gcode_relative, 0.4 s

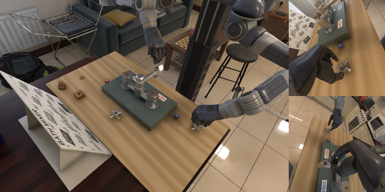R 361 -6 216, 1 2 -100, 36 93 2, 14, tips 16 31 124, 24 60 126, 6 61 125, -10 43 56, -22 42 51. L 402 307 69, 1 -2 -100, -37 93 -2, 21, tips 15 -21 125, 16 -72 126, 6 -43 74, -10 -40 66, -21 -39 60. Base. Camera 938 414 713, -53 -43 -73, -68 72 7

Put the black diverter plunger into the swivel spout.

T1 G91 G1 X-9.5 Y5.7 Z-7.0 A-0.3 B0.4 C0.6 S0.4
T2 G91 G1 X0.0 Y0.0 Z0.0 A0.0 B0.0 C0.0 S21.5
